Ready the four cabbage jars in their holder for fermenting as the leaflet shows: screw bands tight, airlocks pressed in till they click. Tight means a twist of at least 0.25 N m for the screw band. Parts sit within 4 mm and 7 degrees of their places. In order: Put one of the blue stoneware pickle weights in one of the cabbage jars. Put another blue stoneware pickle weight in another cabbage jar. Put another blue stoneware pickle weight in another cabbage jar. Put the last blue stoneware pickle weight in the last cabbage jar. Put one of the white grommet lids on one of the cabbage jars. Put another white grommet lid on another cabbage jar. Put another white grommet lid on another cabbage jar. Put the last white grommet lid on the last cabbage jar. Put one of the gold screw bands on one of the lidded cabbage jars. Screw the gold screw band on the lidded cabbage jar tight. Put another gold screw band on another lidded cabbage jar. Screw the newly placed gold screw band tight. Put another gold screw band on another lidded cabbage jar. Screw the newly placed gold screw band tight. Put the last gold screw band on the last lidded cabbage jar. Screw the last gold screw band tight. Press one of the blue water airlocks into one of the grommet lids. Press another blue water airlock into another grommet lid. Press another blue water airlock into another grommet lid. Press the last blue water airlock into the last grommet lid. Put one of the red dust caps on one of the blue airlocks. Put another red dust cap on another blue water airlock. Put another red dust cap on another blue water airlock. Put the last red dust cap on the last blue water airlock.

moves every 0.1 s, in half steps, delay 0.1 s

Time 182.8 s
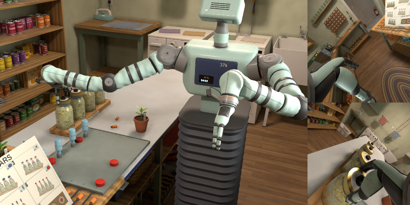C522 R384676685499600502542499591065t508501605i519578606m504580605e449639657 L557639519500600500534500594081t513510603i518411604m503410605e632624554

R499516502498514499500
Rt514541494
Rt516541494
hold
R500512500t512528499i497483500m500491500
R502502501t502506501i499496500m500498500
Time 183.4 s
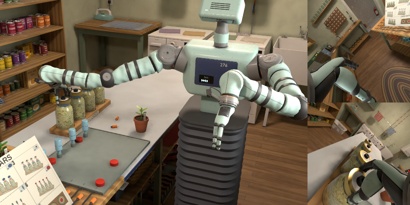C522 R384676685499600502546498589065t506501604i519577606m504580605e447635658 L557639519500600500534500594081t513510603i518411604m503410605e632624554

R503496502t499499500i500501500m500501500
R502494501t499499500i500501500m500501500
R502484497498500499500t500499500i500502500m500502500
R504456488498494499500t501499500i500503500m500503500e500484474
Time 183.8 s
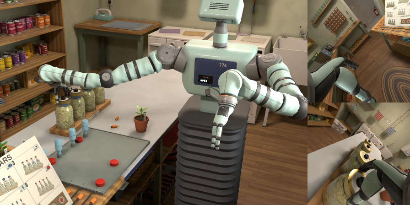C522 R383674685499600502547499588070t505498604i519579606m504582605e447635657 L556639519500600500534500594081t513510603i518411604m503410605e632624554

R504440472498482499500t508498501i499497500m499500500e507488452
R503454441500460500500t507509501i498494500m500496500e520520442
R500472416501444498500t506526501i498483501m500489500
R500490406501436498500t502501500i499500500m500497500
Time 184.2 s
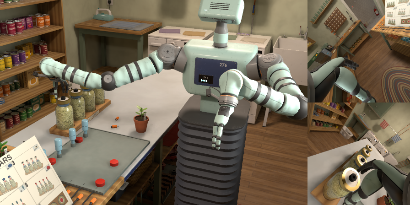C522 R384663673499600501522499598058t512505606i517573606m504579605e452638645 L556639519500600500534500594081t513510603i518411604m503410605e633624554

R502502407500434497500t501499499i500498499m500495500
R502508407500436497500t501494499m500495500
R502512407498436499500t500503499m500495500
R500516406498434499500t500502499i500497500m500495500e528540494
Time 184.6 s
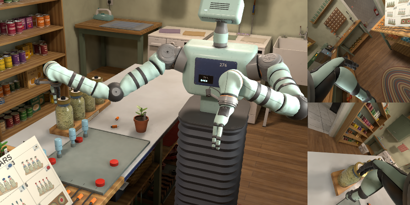C522 R384664653500600501474499596053t513506605i517571605m504572605e460648639 L556639519500600500534500594081t513510603i518411604m503410605e632624554

R500520406500434497500t500503499m500496500e523536503
R501522409498436499500t500507500i500494500
R501524409498436499500t501522497i500485498m500492499
R502526407498436499500t500501500i501500500m500499500
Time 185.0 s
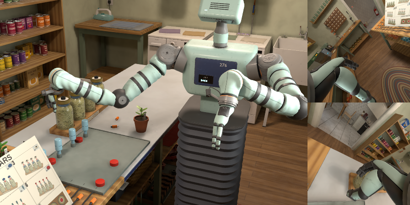C522 R384668633500600502432498573039t513514604i517565605m504568605e464655639 L556639519500600500534500594081t513510603i518411604m503410605e632624554

R502528407497434498500i500504500m500501500
R502530407497434498500i500508501
R501532409497436500500e498508519
R501536409497434500500e494504521
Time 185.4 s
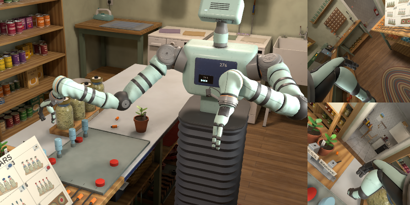C522 R384674613500600502406499533045t513511604i518568605m504568605e465657641 L556639519500600500534500594081t513510603i518411604m503410605e632624554

R501540409498434499500e490496515
R502544407497436498500
R501546414496440499500
R502552436496452499500
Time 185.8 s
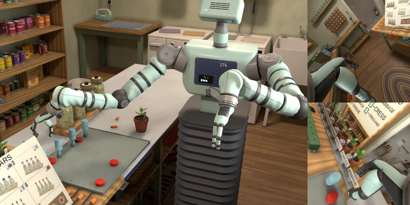C522 R384683593500600502401500486045t513511604i518569605m504569605e463655642 L556639519500600500534500594081t513510603i518411604m503410605e632624554

R502548458497468500500
R502528481497484500500
hold
R502504501
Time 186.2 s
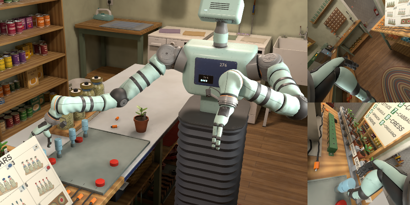C522 R384689588500600501404500472045t513511604i518569605m504569605e462654642 L556639519500600500534500594081t513510603i518411604m503410605e632624554

hold
hold
R503520500
R504540498t500504500i500497500m500497500
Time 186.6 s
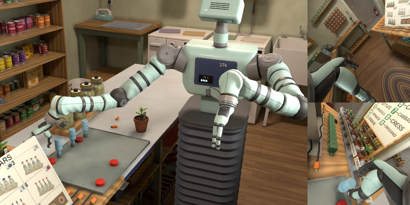C522 R384691587500600500404500471045t513511604i518569605m504569605e462654642 L556639519500600500534500594081t513510603i518411604m503410605e632624554

R503542500t500509500i500492500m500492500
R503532500t500513500i500488500m500488500
R503520500t500512500i500488500m500488500
R503512500t500504500i500497500m500499500
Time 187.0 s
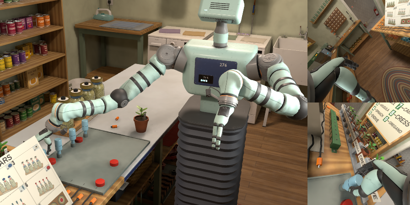C522 R384698587500600501404500471027t513519605i518559606m504559605e463655642 L556639519500600500534500594081t513510603i518411604m503410605e632624554

Rt501516495i500491497m500497498
Rt503530488i499483493m500493496
Rt504534485i499478492m500489496
Rt504531486
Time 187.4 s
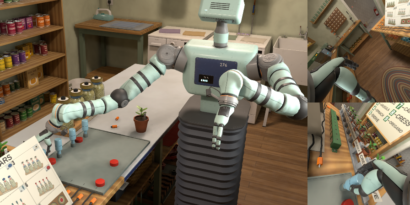C522 R384698587500600500404500471024t513522604i517558605m503560605e463655642 L556639519500600500534500594081t513510603i518411604m503410605e632624554

R502498501t504533485i500476491m501486495
R502470507500498500500t504532485
R503436515498496499500
R502418545500488500500
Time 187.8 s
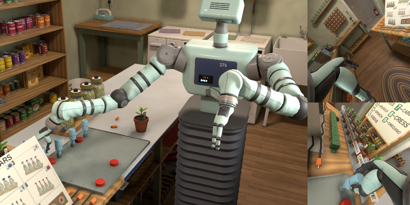C522 R384691589500600500405500470023t511523604i523556605m504560605e462655644 L556639519500600500534500594081t513510603i518411604m503410605e632624554

R505412578500478500500
R505418601500472500500
R504428611501470498500t507532486i493480492m500487496
R505438616501468498500
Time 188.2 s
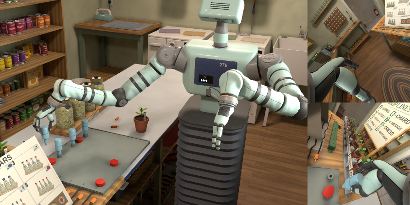C522 R385674609500600499412500452023t510523604i522556605m504560605e461659658 L556639519500600500534500594081t513510603i518411604m503410605e632624554

R504442618501468498500t508531486
R504446621503468500500t508531487i498480493m500488496
R506450622501466498500t506530487
R506452622501466498500i500480493m501490497
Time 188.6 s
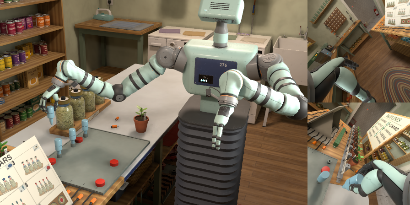C522 R385662635500600500427500432024t516522604i517558605m503558605e458657674 L556639519500600500534500594081t513510603i518411604m503410605e633624554

R505456623501466498500t501529488m501491497
R503458625501466498500
R505460623501466498500
R506466625502466501500
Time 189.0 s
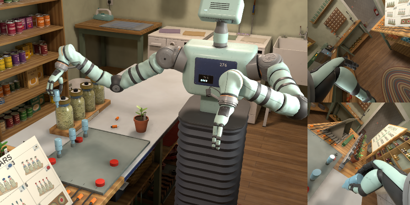C522 R385653662500600500446500416023t516522604i517558605m503558605e455649689 L556639519500600500534500594081t513510603i518411604m503410605e633624554

R505472619502466501500e491450557
R505488593501474498500t499529488e493460538
R503506561501482498500
R502508530
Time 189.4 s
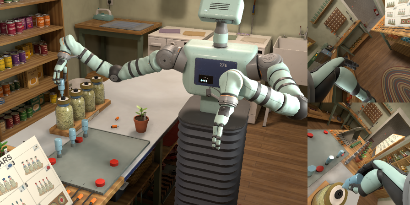C522 R386650683500600499464499407024t515522604i517558605m503558605e454642698 L556639519500600500534500594081t513510603i518411604m503410605e633624554

R503504510
hold
hold
hold
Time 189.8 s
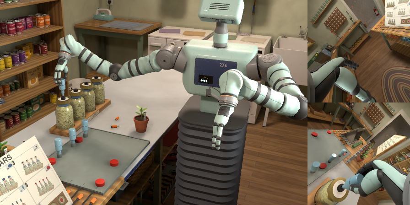C522 R386650684500600500465500406024t514522604i517558605m503559605e454641699 L556639519500600500534500594081t513510603i518411604m503410605e633624554

R501502498502500501500
R503504500503500502500
R504508498
R504510498502500501500t500528488i500481493
R501510498
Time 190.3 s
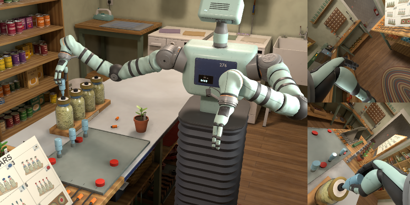C522 R386652684499600501465501406024t514522604i517558605m503559605e455643699 L556639519500600500534500594081t513510603i518411604m503410605e633624554

R501510498
R503512500
R503516500t505531487i499480493m501488496
R500500500t506532486i499479492m501487495
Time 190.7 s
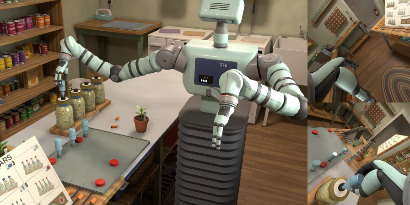C522 R386653684498600501465501406024t509522604i518557605m503559605e455644699 L557639519500600500534500594081t513510603i518411604m503410605e632624554

hold
R498502499
hold
Rt507532486
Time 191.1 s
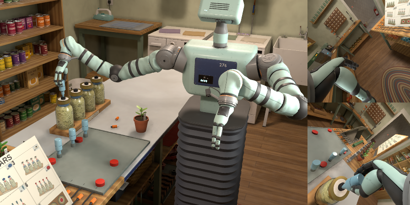C522 R386652684499600502465501406023t509522604i520556605m504559605e455643699 L556639519500600500534500594081t513510603i518411604m503410605e632624554

hold
R501500498
R501496498
R501494498t508532486
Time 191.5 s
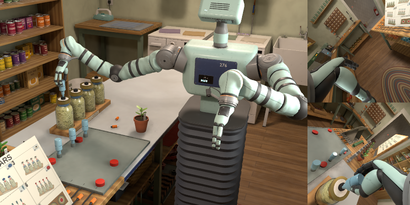C522 R386652684499600502465501406023t510522604i520556605m504559605e455643699 L556639519500600500534500594081t513510603i518411604m503410605e633624554

R503492500
hold
hold
R501500498
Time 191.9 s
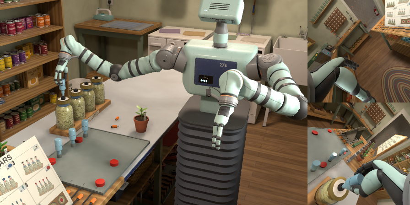C522 R386651684499600502465501406023t512522604i521556605m504559605e455642699 L556639519500600500534500594081t513510603i518411604m503410605e633624554

hold
hold
R504502498499500502500t507533485i496479491
R504504498498500503500
R504506498498500503500
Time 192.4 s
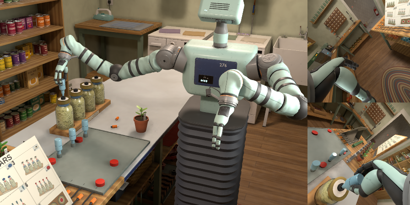C522 R386651684498600501465500406024t513521604i518557605m503558605e455643699 L556639519500600500534500594081t513510603i518411604m503410605e633624554

R501508498i500478492
R501510498t503534484
R501512498t501534484m501490496
R501512498t501533485i498478491
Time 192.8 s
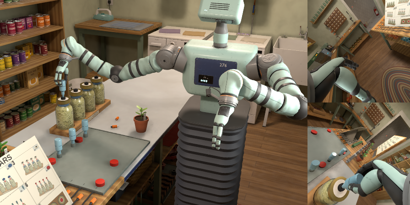C522 R386653684497600500465499406023t517522604i520557605m503557604e455644699 L556639519500600500534500594081t513510603i518411604m503410605e633624554

R502512497
R504510498
R503506500t501532486
hold
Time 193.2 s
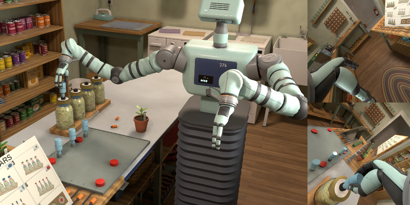C522 R386655684497600500465499406023t516522604i519557605m503558604e456646698 L556639519500600500534500594081t513510603i518411604m503410605e633624554

hold
R501502498t500533485
R501506498
R501512498
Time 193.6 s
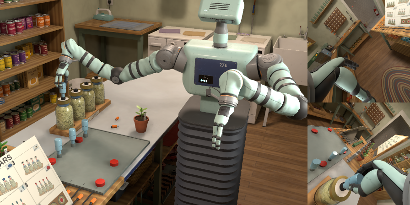C522 R386656684497600500465499406023t515522604i519557605m503558604e456646698 L556639519500600500534500594081t513510603i518411604m503410605e633624554

R503514500
R503518500
R500520500
hold
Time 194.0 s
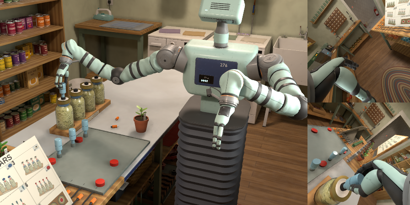C522 R386656684497600500465499407023t513522604i519557605m503558604e456646698 L557639519500600500534500594081t513510603i518411604m503410605e632624554

R500510500
R500502500
R501498498
R501496498
